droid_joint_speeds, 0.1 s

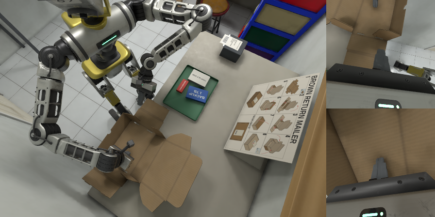R joints 60 49 -58 84 -95 92 -74, 482 -258 877, -6 25 -97, 97 25 0, 0. L joints 100 28 -109 130 -126 45 46, 344 -52 949, 29 -58 -76, -94 -32 -11, 0. Torso joints 392. Base. Camera 646 -188 1702, -25 25 -94, 68 74 1

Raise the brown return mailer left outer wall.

[0.00, 0.01, 0.00, 0.01, 0.00, 0.00, 0.00, 1.00, -0.20, 0.88, -0.49, 0.39, -0.35, -0.47, -0.32, 1.00, -0.002, 0.000, 0.000, 0.00]
